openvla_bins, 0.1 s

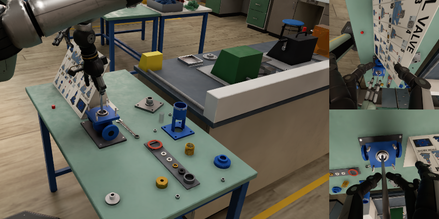R -257 -80 1231, 10 75 65, -56 -50 66, 9, tips 0 -15 144, 23 78 145, 0 12 146, -23 78 145. L -394 -304 1414, 8 95 31, 83 -23 51, 47, tips 0 33 145, 23 -103 129, 0 -32 147, -23 -103 129. Base. Camera 778, 7 -86 -50

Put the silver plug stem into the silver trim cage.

128 128 128 128 128 128 59 128 124 128 128 133 125 128 132 129 128 133 125 128 128 128 128 128 128 97 128 128 128 128 128 128 128 128 128 128 128 128 128 128 128
